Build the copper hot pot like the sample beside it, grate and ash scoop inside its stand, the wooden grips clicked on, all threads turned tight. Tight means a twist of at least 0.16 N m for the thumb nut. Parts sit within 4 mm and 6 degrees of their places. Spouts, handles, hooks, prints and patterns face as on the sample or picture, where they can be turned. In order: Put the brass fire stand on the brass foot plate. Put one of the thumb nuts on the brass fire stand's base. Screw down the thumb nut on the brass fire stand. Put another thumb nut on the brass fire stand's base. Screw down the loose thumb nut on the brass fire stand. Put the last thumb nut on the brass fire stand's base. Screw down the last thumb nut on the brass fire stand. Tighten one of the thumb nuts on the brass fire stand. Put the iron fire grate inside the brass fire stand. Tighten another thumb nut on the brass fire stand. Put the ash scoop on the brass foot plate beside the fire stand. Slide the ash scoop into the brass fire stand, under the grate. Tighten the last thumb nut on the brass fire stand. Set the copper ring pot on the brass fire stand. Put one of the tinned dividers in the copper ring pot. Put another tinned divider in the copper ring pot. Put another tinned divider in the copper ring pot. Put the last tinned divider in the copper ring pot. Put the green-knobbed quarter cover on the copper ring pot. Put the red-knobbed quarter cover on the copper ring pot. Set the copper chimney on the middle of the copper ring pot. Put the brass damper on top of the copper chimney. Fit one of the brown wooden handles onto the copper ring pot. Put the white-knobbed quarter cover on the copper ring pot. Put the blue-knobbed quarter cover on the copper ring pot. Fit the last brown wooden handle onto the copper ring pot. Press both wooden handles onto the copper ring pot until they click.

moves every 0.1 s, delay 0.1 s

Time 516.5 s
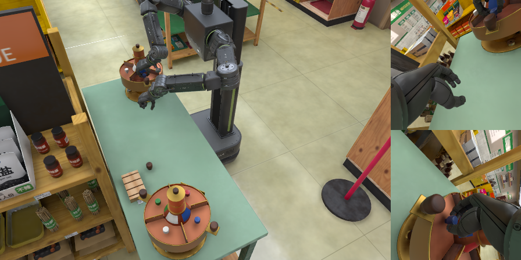C548 R438752585497595531400498496016t513522604i520552605m506551605r492536547l482535543e450665632 L451752520501600499593499464028t512481604i520441605m505441605r492466555l482467550e544694507

Rt500498500i500502500m500503500
Rt500496500i500504500m500504500
Rt500496500i500506500m500508500r500498502l500499503
Rt500498500m500506500r500497503
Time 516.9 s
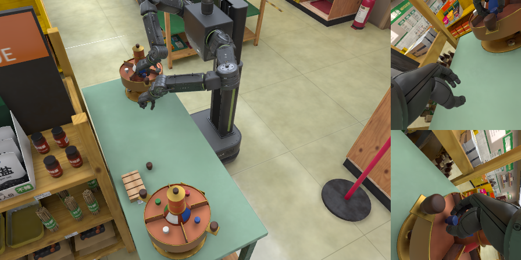C548 R438752585497595531400498496024t513519604i520556605m506555605r492536547l482535543e449665632 L451752520501600499593499464028t512481604i520441605m505441605r492466555l482467550e544694507

Rt500501500r500500504l500499503
Rt500501500r500500503
Rr500500502l501498503
Rr500500502
Rr500500502l501499502
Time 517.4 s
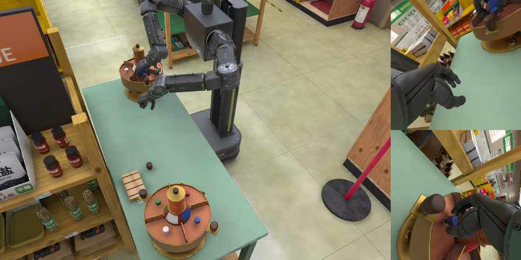C548 R438752585497595531400498496028t513519604i520560605m506560605r492534552l482533548e450665632 L451752520501600499593499464028t512481604i520441605m505441605r492466555l482467550e544694507

hold
Rr500500502l500500501
hold
R501498501 L501500500500499501500t500504500i500495500m500495500
R501492501 L501502494500497501500t500505500m500494500
R501482501 L502506485500493500500i500496500
R500467502e508480510 L503511471500488500500
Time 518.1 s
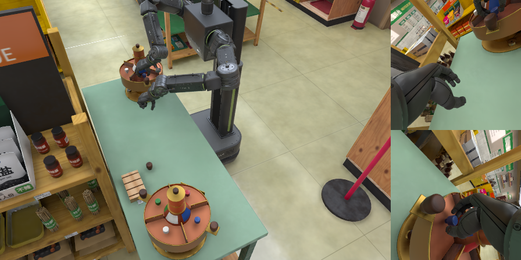C548 R438751585497595531400498496028t513519604i520560605m506560605r492534555l482532550e450665633 L451753519500600500594500465034t512484604i520437605m505437605r492466555l482467550e545694507

R499454503e515469515 L504516458500483500500
R497442506e519462521 L505521446500479500500
R495435509499500500500e520460527 L505524439500476500500
R492432514498499500500e518461534 L506525435499475500500
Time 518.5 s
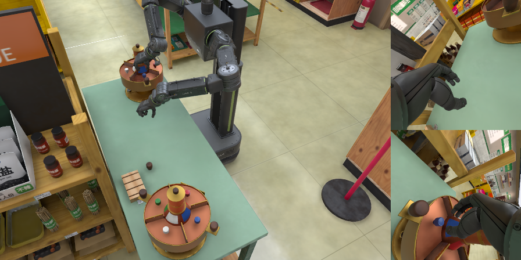C548 R437739585497595531400498495028t513519604i520560605m506560605r492534555l482532550e453657637 L451757507500600500598500481038t512486604i520436605m505435605r492466555l482467550e546696507

R487433519497498499500e514464540 L505526434499474500500
R481437527497498499500e514466546 L505526434499474501500e488515499
R475443535496497499500e510470552 L505527434499474501500
R469453543494497499500e502478559 L506528435499475500500
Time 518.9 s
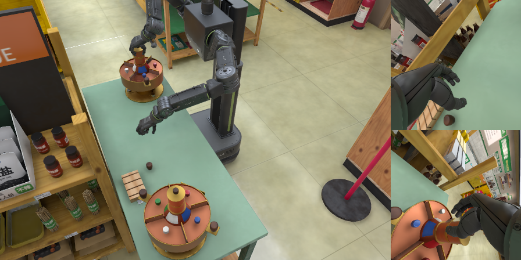C548 R434718590497596528400499494028t513519604i520560605m506560605r492534555l482532550e459644649 L452766486500600501600500508038t512486604i520436605m505435605r492466555l482467550e543698506

R464463549493496499500e493487565 L506528439499476500500
R460473554492496499500e486496569 L504526448498479500500
R458480557493495499500e484504571 L503523458498483501500
R458484558493495499500e481513573 L502519471498488501500
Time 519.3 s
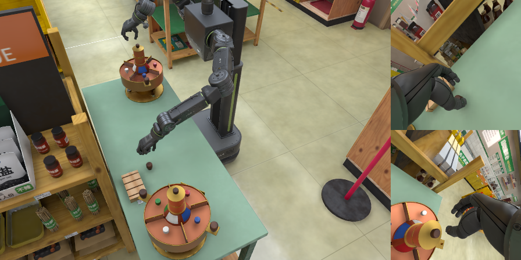C548 R423704604497598521401499490028t513519604i520560605m506560605r492534555l482532550e458638670 L454775466500600501594499534038t512486604i520436605m505435605r492466555l482467550e536704506

R458486558493495499500e482520572 L502515482499492500500
R458486558492495499500e485524570 L501509491
R457487558492495498500e487530566
R458489557492495498500e488534561
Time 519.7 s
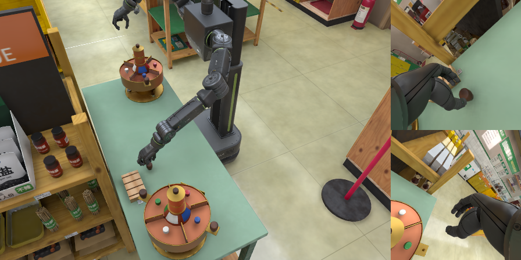C548 R410699622498599512401500484028t513519604i520560605m506560605r492534555l482532550e453643694 L454781458500600500590500544038t512486604i520436605m505435605r492466555l482467550e531707507

R461491553493496498500e486540554
R466494547494496499500e488539544
R472498539495497499500
R480502528
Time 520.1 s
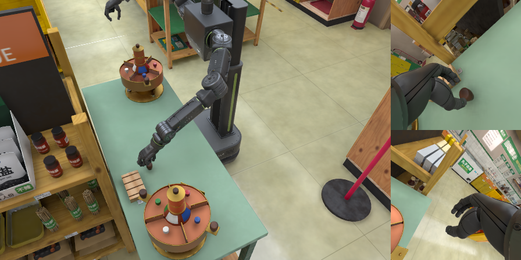C548 R396696641500600502402500478028t513519604i520560605m506560605r492534555l482532550e449658716 L454781458500600500589500545038t512486604i520436605m505435605r492466555l482467550e531708507

R488504518498499500500
R494503510
hold
R500500502
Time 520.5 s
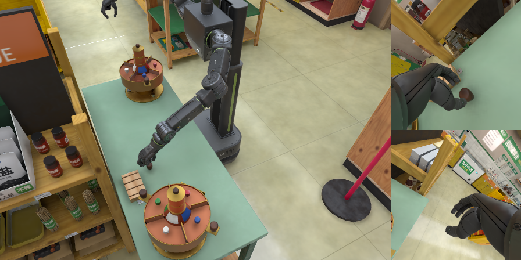C548 R391697646500600500403500477028t513519604i520560605m506560605r492534555l482532550e449661720 L454781458500600500589500545038t512486604i520436605m505435605r492466555l482467550e531708507

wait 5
R501499500
L500498502
hold
hold
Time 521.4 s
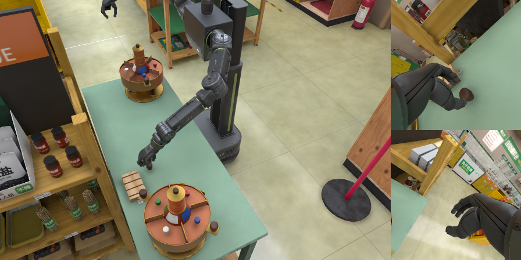C548 R391697646500600500403500477028t513519604i520560605m506560605r492534555l482532550e449662720 L454781458500600500589500545038t512486604i520436605m505435605r492466555l482467550e531708507

L501499501
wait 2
L501502501
L501505501
L501510501
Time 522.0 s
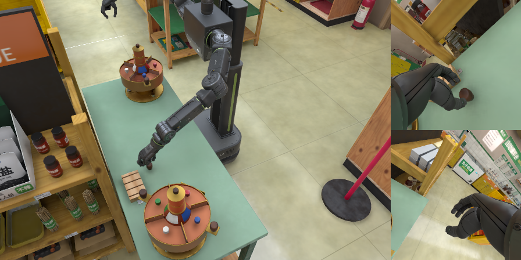C548 R391697646500600500403500477028t513519604i520560605m506560605r492534555l482532550e449661720 L454781458500600500589500545038t512486604i520436605m505435605r492466555l482467550e531708507

L502513501
L502514500
L502512500
L501510501
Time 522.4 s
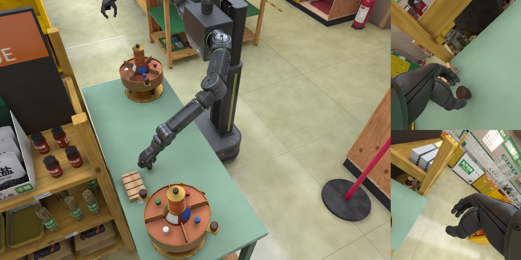C548 R391697646500600500403500477028t513519604i520560605m506560605r492534555l482532550e449661720 L454786457500600500589500545038t512486604i520436605m505435605r492466555l482467550e529711508

L501507501
hold
hold
hold
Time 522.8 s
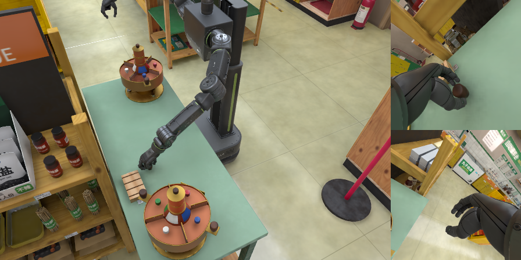C548 R391697646500600500403500477028t513519604i520560605m506560605r492534555l482532550e449661720 L454788457500600500589500545038t512486604i520436605m505435605r492466555l482467550e529712508

Lt500499500i500501500
Lt500495500i500505500m500504500
hold
Lt500496500i500505500m500504500
Lt500497500i500505500m500504500
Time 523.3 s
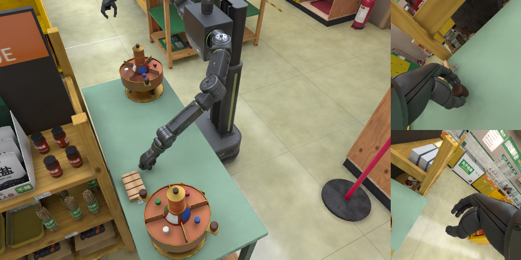C548 R391697646500600500403500477028t513519604i520560605m506560605r492534555l482532550e449661720 L454788457500600500589500545030t512482604i520440605m505438605r492466555l482467550e529712508

Lt500497500i500505500m500504500
Lt500497500i500505500m500504500
Lt500501500i500500499m500504500
Lm500504500
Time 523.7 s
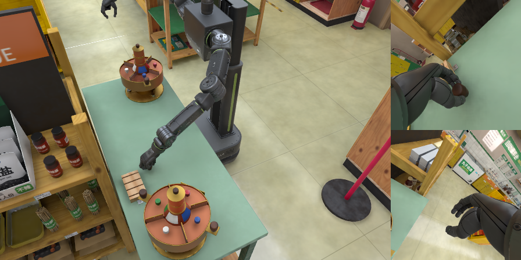C548 R391697646500600500403500477028t513519604i520560605m506560605r492534555l482532550e449661720 L454788457500600500589500545025t512481604i521444606m505443605r492466555l482467550e529712508

Lt501499500i499502500m501500500
Lt501489498i499506499m500502499r500500499l501500499
Lt501484496i499508498m500504498r500500497l501500498
Lm500505498
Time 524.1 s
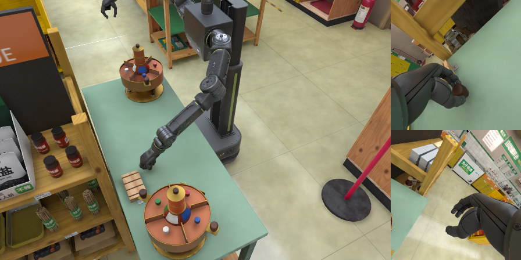C548 R391697646500600500403500477028t513519604i520560605m506560605r492534555l482532550e449661720 L454788457500600500589500545023t512480604i520445605m505444605r492466555l482467550e529712508

Lt502484496i499509498m500506498l501500498
Lr500500498l501500498
Lm500507498r500500498
Li498510497r500500498l500500498
Lt502483495r500500498l500500498
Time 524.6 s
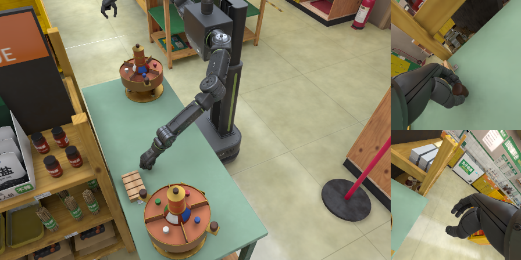C548 R391697646500600500403500477028t513519604i520560605m506560605r492534555l482532550e449661720 L454788457500600500589500545022t512479604i520445605m506445605r492466551l483467546e529712508

Lm499507497r500500498l500500498
L500497502t503482495r500500498
L499492503r499499498l500499499
L494485507500501500500t503481495i498511497m500507497l500499499
L484479515500503500500t502481494
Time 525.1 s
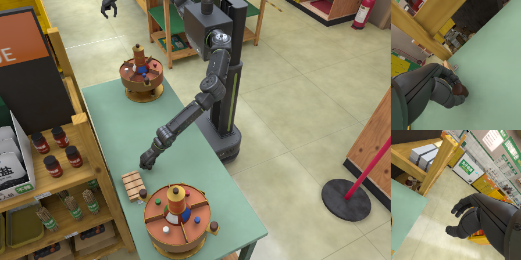C548 R391697646500600500403500477028t513519604i520560605m506560605r492534555l482532550e449661720 L454788458500600500589500545022t512479604i520445605m505445605r492466548l482467544e529712508

L472476526500504500500r500499499l500499499
L461474536500506500500t502480494i498512496m500508497
L455474543500506500500r500499499e478480504
L452474547500507500500r500499500e476485505
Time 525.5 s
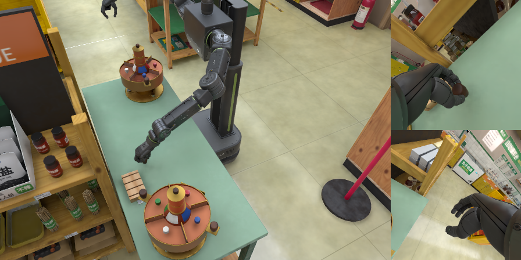C548 R391697646500600500403500477028t513519604i520560605m506560605r492534555l482532550e449661720 L447781464500600500591500542022t512479604i520445606m505445605r492465547l482465543e527707508

L452475550500507500500t503479493
L454476552500508501500
L455476553500508501500
L457477555501508501500
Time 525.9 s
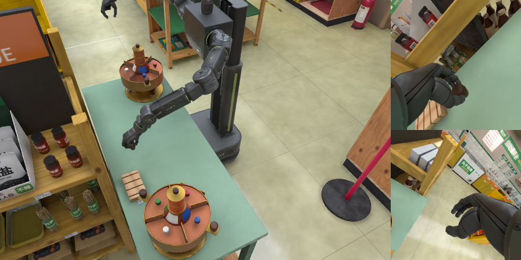C548 R391697646500600500403500477028t513519604i520560605m506560605r492534555l482532550e449661720 L430772481500600500594500533021t512479604i520445605m505445605r492464547l482465543e518701510

L459477556500508500500e469484513
L461477558500508500500
L463477559500508500500
L466477560500508500500
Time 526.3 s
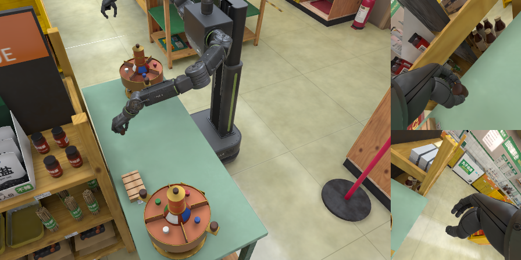C548 R391697646500600500403500477028t513519604i520560605m506560605r492534555l482532550e449662720 L418766497500600500597500526021t512478604i520445605m505445605r492464547l482465543e511697513

L469477562501509500500
L472477563500509500500e473485518
L474476565501509500500e474485519
L477477565500509501500e474484520
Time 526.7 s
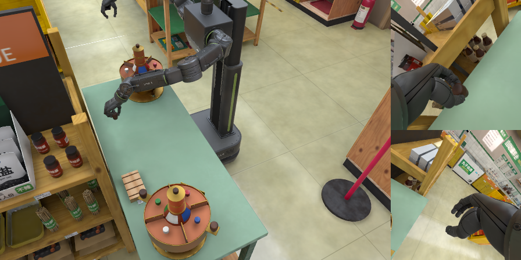C548 R391697646500600500403500477028t513519604i520560605m506560605r492534555l482532550e449661720 L406758519500600500599500515021t512478604i520445605m505445605r492464547l482465543e500691520

L480477566500509501500e476484521
L484477567500509500500
L487476568500509500500
L490476568501509500500
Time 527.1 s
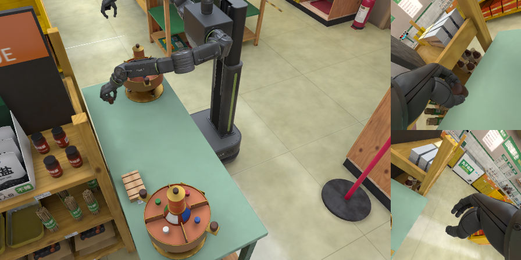C548 R391697647500600500403500477028t513519604i520560605m506560605r492534555l482532550e449661720 L400752538500600500600500507021t512478604i520445605m505445605r492464547l482465543e495687525

L494477569501509500500e481484523
L497477569501509500500
L501478569500509500500
L504477569500508500500
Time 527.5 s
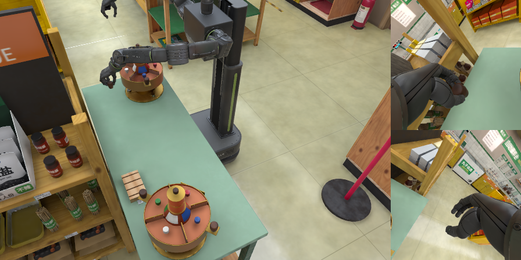C548 R391697647500600500403500477028t513519604i520560605m506560605r492534555l482532550e449661720 L398744560500600500600500497021t512478604i520445605m505445605r492464547l482465543e489682532

L506478569500508501500e486483526
L509479569500508500500e487483527
R502499500 L512481569501509500500e488483528
L516482569501509500500
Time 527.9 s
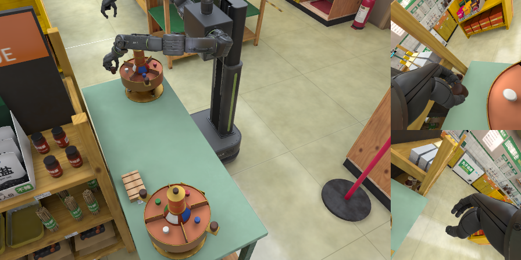C548 R391697647500600500403500477028t513519604i520560605m506560605r492534555l482532550e449661720 L399737585500600500599500487021t512478604i520445605m505445605r492464547l482465543e484675543

L518484569501508500500
L521487568500508500500
L523490568500508500500
L526495568500508500500e490489533
